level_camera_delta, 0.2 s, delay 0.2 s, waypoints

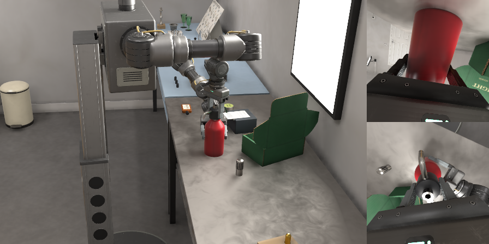R 146 829 1813, 0 100 0, -63 0 78, 54. L 146 938 1806, 3 26 -97, 100 0 3, 86. Base. Camera 1026, 0 43 90, 100 -1 0

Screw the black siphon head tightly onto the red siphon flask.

R500500500500500500512 L500500501500500499485 B500500500
